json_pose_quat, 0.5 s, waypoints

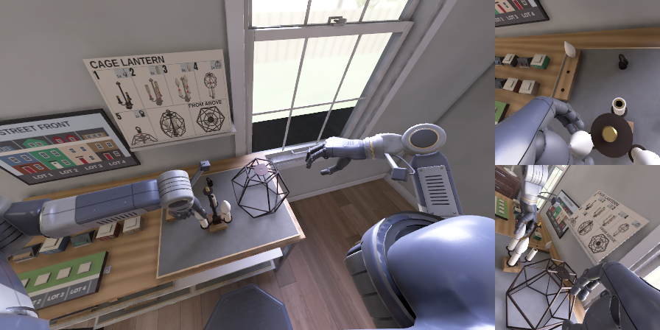R 383 -333 313, 22 27 -94, 60 72 35, 36, tips 15 21 124, 23 72 125, 6 72 125, -10 40 66, -21 39 59. L 409 65 174, -16 -33 -93, -70 -62 34, 40, tips 15 -19 124, 24 -74 125, 7 -74 125, -9 -40 65, -21 -39 60. Base. Camera 109 -23 706, 65 -19 -74, -28 -96 0
{"right": {"position": [0.383, -0.333, 0.313], "rotation": [0.061, 0.333, 0.927, 0.165], "gripper": 0.036, "thumb": [0.015, 0.021, 0.124], "index": [0.023, 0.072, 0.125], "middle": [0.006, 0.072, 0.125], "ring": [-0.010, 0.040, 0.066], "little": [-0.021, 0.039, 0.059]}, "left": {"position": [0.409, 0.065, 0.174], "rotation": [0.185, 0.901, -0.392, -0.008], "gripper": 0.040, "thumb": [0.015, -0.019, 0.124], "index": [0.024, -0.074, 0.125], "middle": [0.007, -0.074, 0.125], "ring": [-0.009, -0.040, 0.065], "little": [-0.021, -0.039, 0.060]}, "base": [0.000, 0.000, 0.000]}

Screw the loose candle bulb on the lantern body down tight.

{"right": {"gripper": 0.035, "thumb": [0.016, 0.021, 0.124], "little": [-0.022, 0.040, 0.059]}, "left": {"position": [0.407, 0.065, 0.173], "rotation": [0.176, 0.980, -0.074, 0.051], "gripper": 0.028, "thumb": [0.015, -0.026, 0.124], "index": [0.024, -0.067, 0.125], "middle": [0.007, -0.068, 0.125], "ring": [-0.010, -0.040, 0.066]}}
